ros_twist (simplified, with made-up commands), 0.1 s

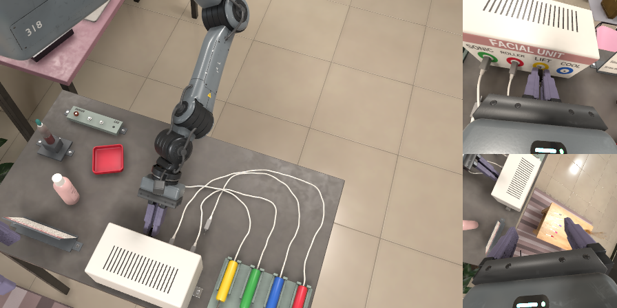R 344 -395 1025, 47 14 -87, 78 -53 34, 94. L 404 -149 765, 28 -74 -62, -94 -35 0, 11. Base. Camera 772 -318 1833, -29 37 -88, 77 64 2

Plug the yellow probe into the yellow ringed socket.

right_twist: {linear: {x: 0.000, y: 0.000, z: 0.000}, angular: {x: 0.00, y: 0.00, z: 0.00}}
right_gripper: {position: 0.094}
left_twist: {linear: {x: 0.000, y: 0.000, z: 0.000}, angular: {x: 0.00, y: 0.00, z: 0.00}}
left_gripper: {position: 0.000}
cmd_vel: {linear: {x: 0.000, y: 0.000}, angular: {z: 0.00}}
